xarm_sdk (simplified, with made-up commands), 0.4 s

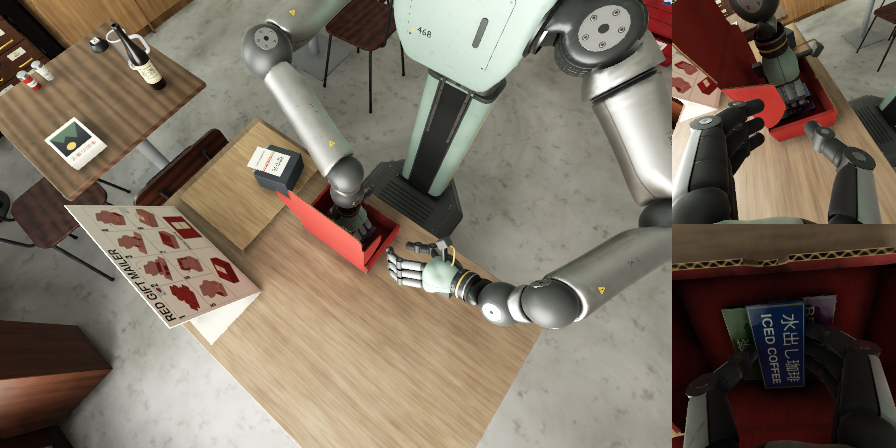R 491 13 36, 1 1 -100, -3 100 1, 54, tips 0 -40 144, 23 31 146, 0 32 146, -23 32 146. L 503 187 188, -2 -85 -52, -91 23 -34, 46, tips 0 33 145, 23 -31 147, 0 -31 146, -23 -31 147. Base. Camera 729 229 894, -24 -28 -93, -64 77 -6
right.set_servo_cartesian([490.7, 13.3, 36.4, 179.7, 0.5, -178.0])
right.set_gripper_position(364)
right.move_thumb(0.0, -40.0, 144.2)
right.move_index(23.0, 31.4, 145.8)
right.move_middle(0.0, 31.6, 146.1)
right.move_ring(-23.0, 31.8, 146.2)
left.set_servo_cartesian([503.3, 186.6, 187.6, -147.3, -51.5, -130.8])
left.set_gripper_position(311)
left.move_thumb(0.0, 33.2, 144.6)
left.move_index(23.0, -30.8, 146.6)
left.move_middle(0.0, -30.7, 146.3)
left.move_ring(-23.0, -30.6, 146.8)
base.move(0.0, 0.0, 0.0)

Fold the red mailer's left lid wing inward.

right.set_servo_cartesian([485.3, -3.2, 92.1, 177.5, 1.4, -178.0])
right.set_gripper_position(511)
right.move_thumb(0.0, -49.2, 144.2)
right.move_index(23.0, 44.7, 145.8)
right.move_middle(0.0, 44.4, 146.1)
right.move_ring(-23.0, 45.0, 146.2)
left.set_servo_cartesian([467.1, 193.3, 196.2, -140.0, -28.5, -150.9])
left.set_gripper_position(280)
left.move_thumb(0.0, 30.4, 144.6)
left.move_index(23.0, -28.6, 146.5)
left.move_middle(0.0, -28.9, 146.5)
left.move_ring(-23.0, -27.0, 146.3)
